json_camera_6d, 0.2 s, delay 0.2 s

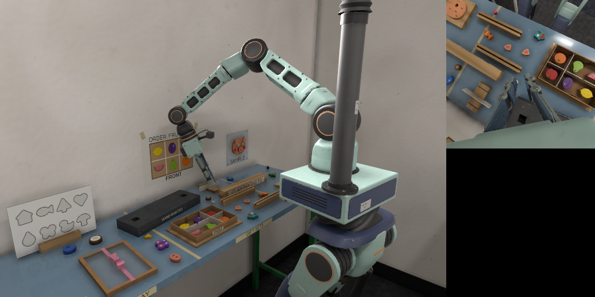R -48 122 1205, 42 88 22, 0 24 -97, 22. Base. Camera 1333, -1 -97 -25
{"arm": {"position": [-0.048, 0.122, 1.205], "rotation": [0.906, -0.409, -0.105, -0.002, 0.244, -0.970], "gripper": 0.022}, "base": [0.000, 0.000, 0.000]}

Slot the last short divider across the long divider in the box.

{"arm": {"position": [-0.056, 0.104, 1.311], "rotation": [0.621, -0.756, 0.206, 0.525, 0.206, -0.826], "gripper": 0.022}, "base": [0.000, 0.000, 0.000]}
